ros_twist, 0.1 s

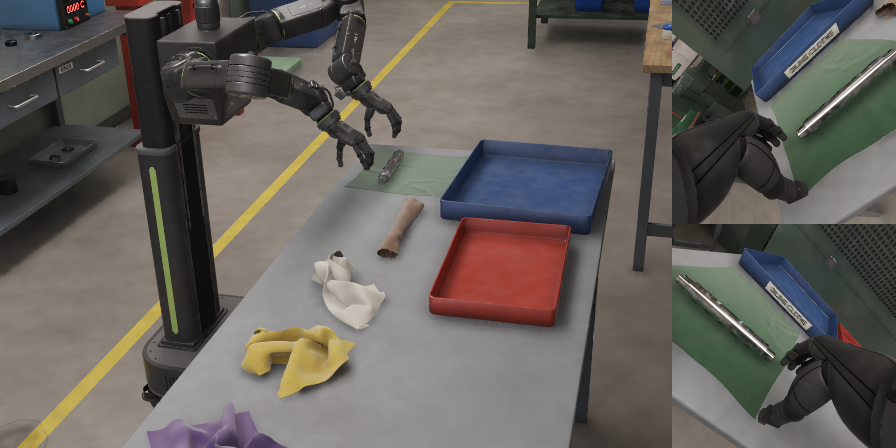R 471 -110 882, 4 0 -100, 100 0 4, 60, tips 13 3 105, 18 75 106, 4 77 105, -10 76 102, -23 77 91. L 481 118 882, 3 0 -100, -100 1 -3, 58, tips 13 -5 104, 18 -76 105, 3 -76 105, -11 -75 102, -23 -75 91. Base. Camera 1132 -2222 1757, -29 86 -43, 95 30 -5

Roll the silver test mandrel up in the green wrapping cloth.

right_twist: {linear: {x: -0.006, y: -0.006, z: -0.035}, angular: {x: 0.00, y: 0.00, z: 0.00}}
right_gripper: {position: 0.049}
right_thumb: {thumb_x: 0.000, thumb_y: 0.016, thumb_z: 0.001}
right_index: {index_x: 0.000, index_y: -0.014, index_z: -0.002}
right_middle: {middle_x: 0.000, middle_y: 0.000, middle_z: 0.000}
right_ring: {ring_x: 0.000, ring_y: 0.000, ring_z: 0.000}
right_little: {little_x: -0.001, little_y: -0.037, little_z: 0.002}
left_twist: {linear: {x: -0.002, y: 0.004, z: -0.034}, angular: {x: 0.00, y: 0.00, z: 0.00}}
left_gripper: {position: 0.049}
left_thumb: {thumb_x: 0.000, thumb_y: 0.000, thumb_z: 0.000}
left_index: {index_x: 0.000, index_y: 0.000, index_z: 0.000}
left_middle: {middle_x: 0.000, middle_y: 0.000, middle_z: 0.000}
left_ring: {ring_x: 0.000, ring_y: 0.017, ring_z: 0.000}
left_little: {little_x: 0.000, little_y: 0.000, little_z: 0.000}
cmd_vel: {linear: {x: 0.000, y: 0.000}, angular: {z: 0.00}}
